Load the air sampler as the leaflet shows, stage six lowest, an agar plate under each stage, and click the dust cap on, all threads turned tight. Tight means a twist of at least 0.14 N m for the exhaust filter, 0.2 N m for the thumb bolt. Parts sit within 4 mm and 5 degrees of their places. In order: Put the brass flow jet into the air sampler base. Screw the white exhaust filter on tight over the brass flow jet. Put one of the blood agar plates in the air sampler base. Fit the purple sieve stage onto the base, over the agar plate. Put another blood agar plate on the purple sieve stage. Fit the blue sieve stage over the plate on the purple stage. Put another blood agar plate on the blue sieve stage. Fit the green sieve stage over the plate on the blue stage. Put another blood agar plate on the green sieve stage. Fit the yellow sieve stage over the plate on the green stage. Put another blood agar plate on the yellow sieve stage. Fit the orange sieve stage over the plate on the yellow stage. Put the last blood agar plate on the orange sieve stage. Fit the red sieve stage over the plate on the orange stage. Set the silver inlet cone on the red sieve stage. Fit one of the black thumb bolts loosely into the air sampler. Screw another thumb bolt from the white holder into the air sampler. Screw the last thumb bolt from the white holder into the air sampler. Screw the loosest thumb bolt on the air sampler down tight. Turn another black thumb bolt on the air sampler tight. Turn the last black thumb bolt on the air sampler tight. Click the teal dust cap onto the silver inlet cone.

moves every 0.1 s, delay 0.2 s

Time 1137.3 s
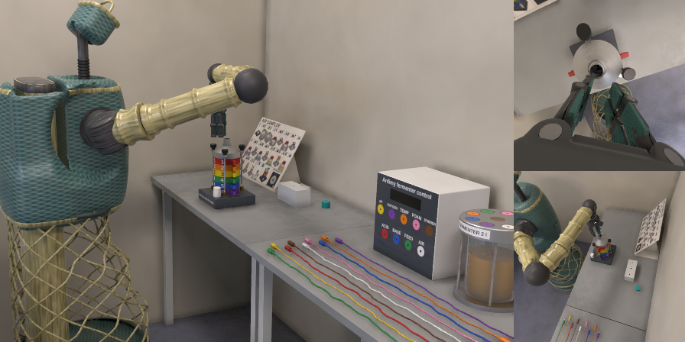C513 R466622925500600499484499401030e498562809

R493507513500482500500e504507515
R493508513500483500500
R494508512500483500500
R495508510500486500500
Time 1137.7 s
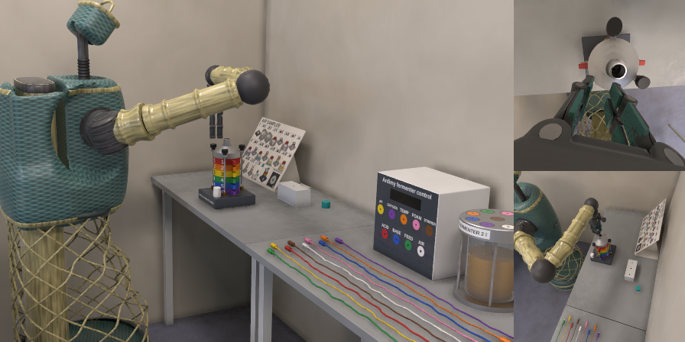C513 R464625931500600499512499401030e500564816

R496508508500489500500
R497506506500492500500e503507506
R498503503500492500500e503507503
R499501501500477500500
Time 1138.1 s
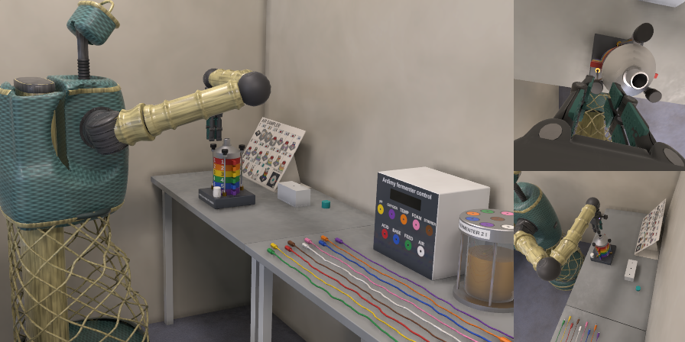C513 R461629935500600499533499406030e501566822

R500500501500459500500e504512500
R500500501500451500500e505517501
R501500500500450500500
R500500500500450500500e504513499
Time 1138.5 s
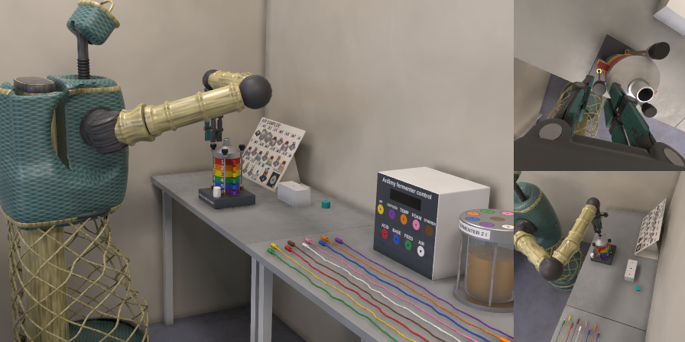C513 R461629936500600499565499424030e502570824

R499500500500449500500e504516501
R499500500500449500500e503513502
R500500500500450500500e503512501
R500500500500450500500e503514502
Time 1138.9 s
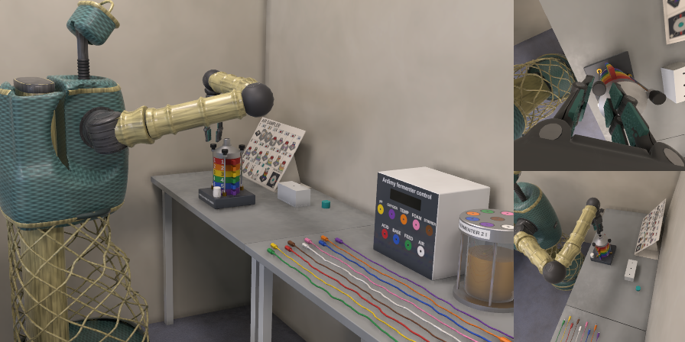C513 R461629936500600499600500490030e504576824

R500500500500449500500
R500500500500449500500e502511502
R499500501500450500500e502512504
R499500501500450500500e502512504
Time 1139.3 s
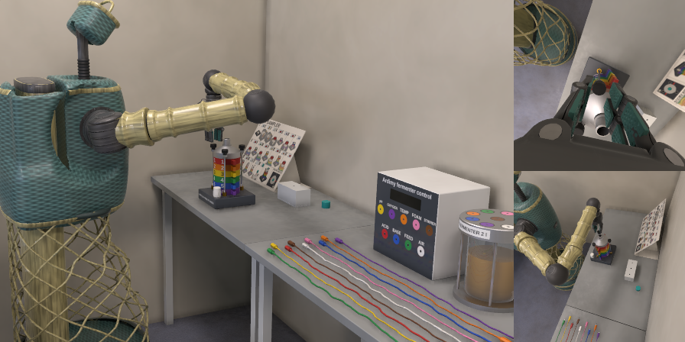C513 R461629936500600499578501562030e505581825

R500500500500450499500e502512503
R500500500500449499500
R500500500500449500500e501510503
R500500500500450500500e502514501
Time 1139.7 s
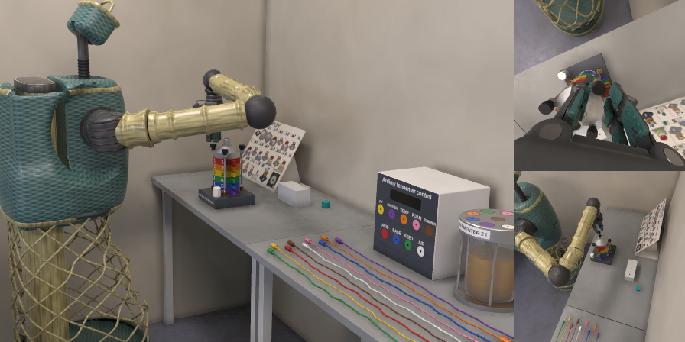C513 R461629936500600499513501599030e506586826

R500500500500450500500e501511503
R499500500500449500500e501510503
R499499501500449500500e501510503
R500500500500450500500e501510502
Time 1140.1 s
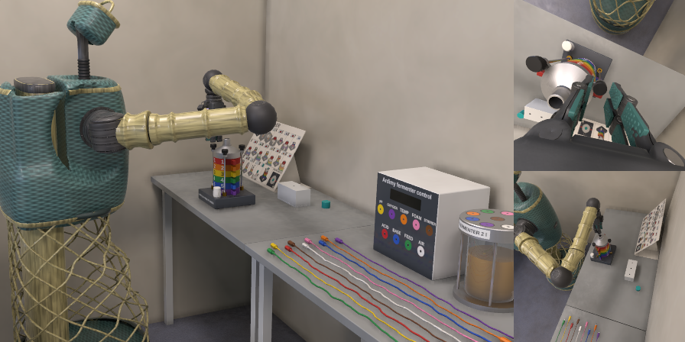C513 R461630936500600499441501580030e506591827

R500500500500453500500e501510502
R500500500500471500500
R499500501500490500500
hold
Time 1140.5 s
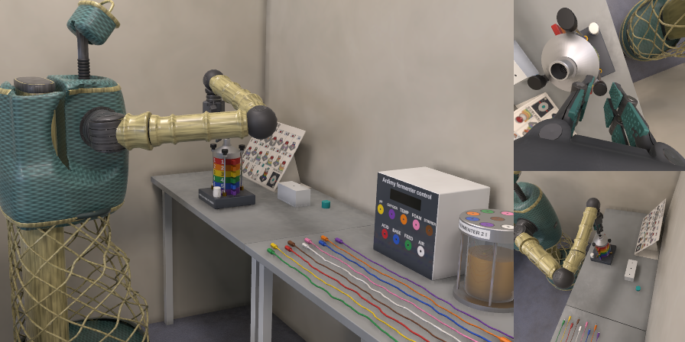C513 R461629936500600499402500518030e507595828

hold
R500500500
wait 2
R499504500e499496500
R499508500e499493498
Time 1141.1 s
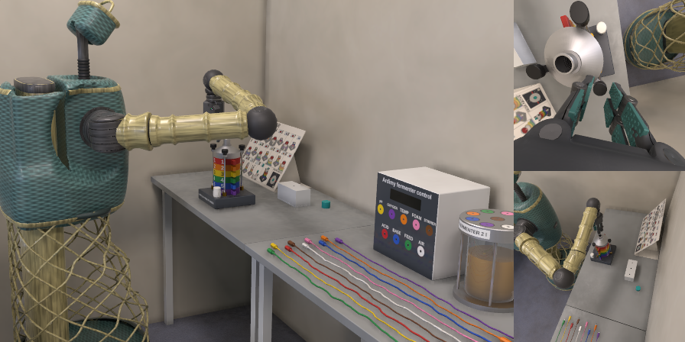C513 R461629936500600499400500509030e507596828

R499509500e499492497
R500508500500499500500e499492497
R500506500500493500500e499497500
R500501500500487500500e500501500
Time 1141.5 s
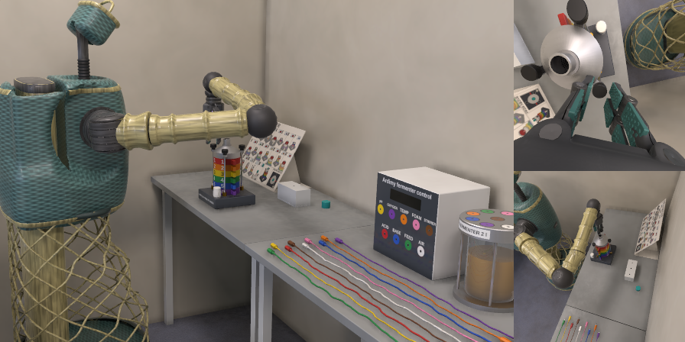C513 R461632937500600499400500509030e507593827

R500500500500490500500
hold
hold
R499500500500501500484
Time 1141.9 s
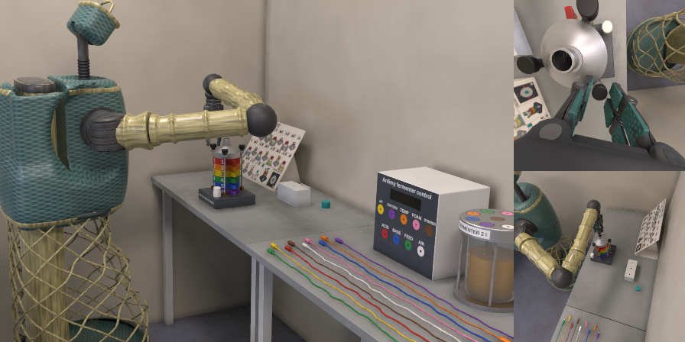C513 R461634936500600499400500496030e507593827

hold
hold
hold
R500499500500503500500
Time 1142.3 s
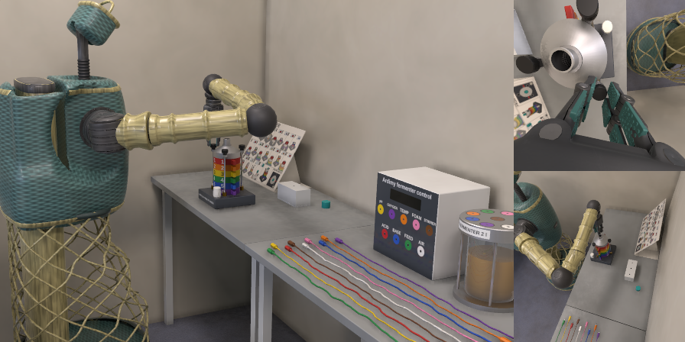C513 R461634936500600499400500497023e507593826

R500499500500521500500e499496501
R500499500500541500500e499492499
R500499500500551500500e499491498
R500499500500552500500
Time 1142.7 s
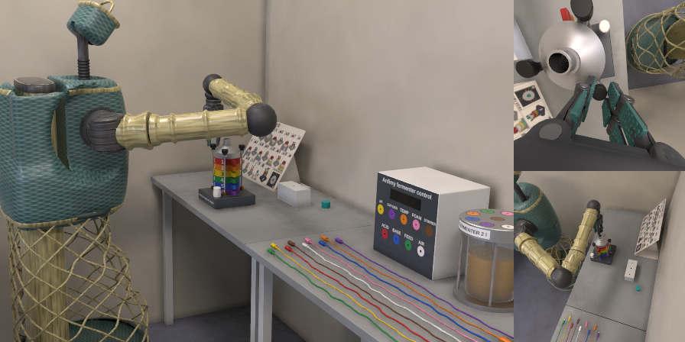C513 R461634936500600499400500510022e507592826

R500499500500552500500e498489499
R500499500500553499500e499492499
R500499500500553500500
R500500500500552500500e498488499
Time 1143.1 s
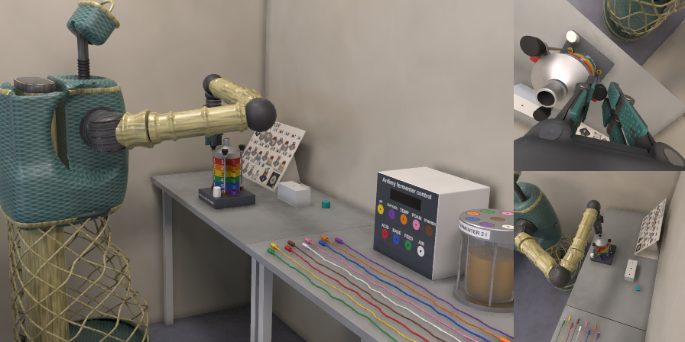C513 R461634936500600499435500576023e506588825

R500500500499552500500e498490501
R500500500499553500500e498489500
R500499500500553500500e497488500
R500499500500553500500e497487499
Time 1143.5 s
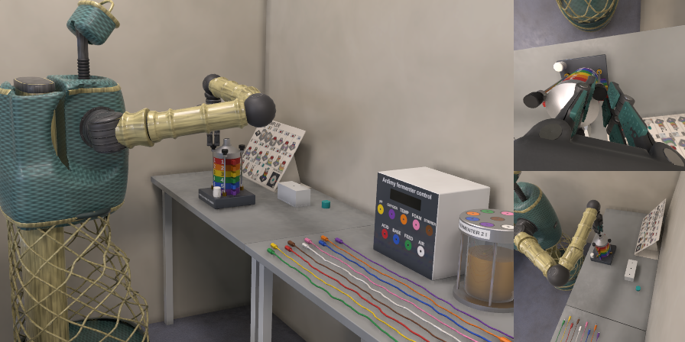C513 R461634936500600499507501600022e505583825

R500499500500553500500e497488500
R500499500500554500500e497488499
R500499500500554500500e497487498
R500499500500553500500e497487498
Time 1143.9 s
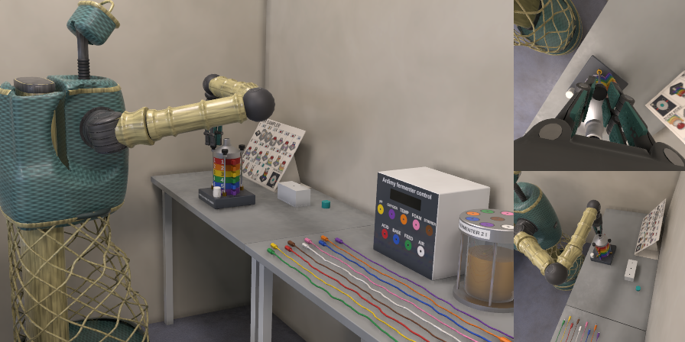C513 R461634936500600499576501565022e504579824

R500499501500553500500e496486501
R499500500500553500500e496486500
R499500500500553500500e496487500
R500500501500552500500e496486500
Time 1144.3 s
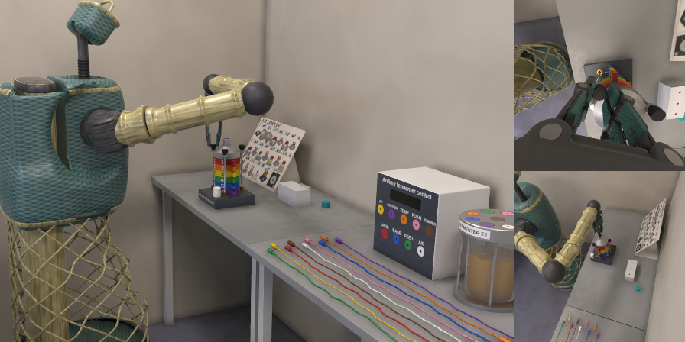C513 R461634936500600499600500492023e503573824

R500499500500553500500e496487499
R499499500500554500500
R499500500500552500500e495485500
R499499500500552500500e495486501
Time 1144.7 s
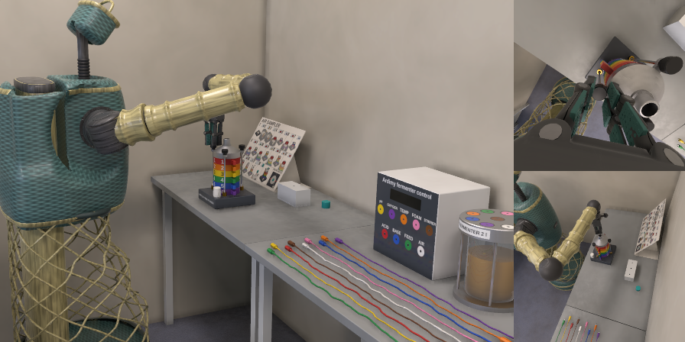C513 R461634936500600499565499424024e501567823

R499499501500553500500e494484501
R500499500500553500500e494485501
R499499500500553500500
R499499500500550500500e493483501
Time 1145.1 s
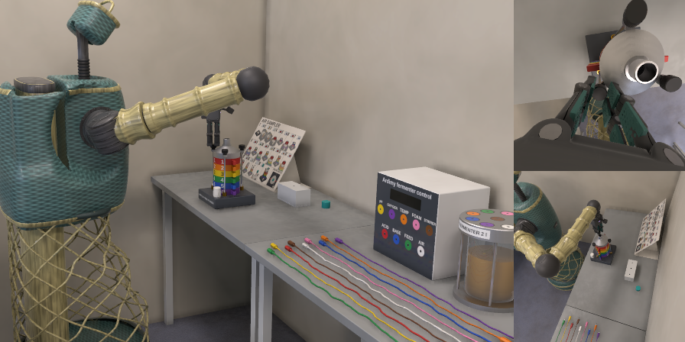C513 R461634936500600499492499400023e499560823

R499499500500531500500
hold
hold
hold
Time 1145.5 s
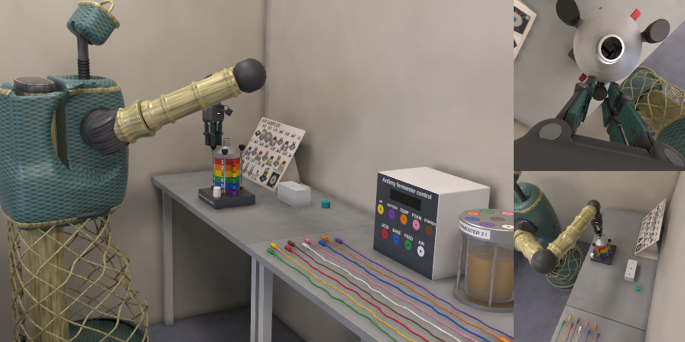C513 R461634936500600499433500426023e497554823

R499499501500501500510
hold
hold
R500500500
